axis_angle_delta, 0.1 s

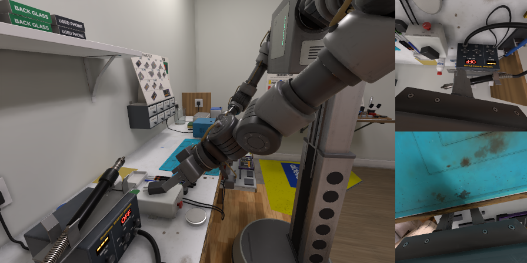R 317 -3 31, 0 0 -100, -7 -100 0, 34. L 474 462 259, 75 -6 -66, 19 97 13, 0. Base. Camera 329 843 528, 16 -94 -30, -99 -16 -3

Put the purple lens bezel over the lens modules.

right position: -0.3 -0.7 1.3; rotation: 0.03 0.09 -1.00 2.8; gripper: 2.9
left position: 0.0 0.0 0.0; gripper: 0.0
base: 0.0 0.0 0.0
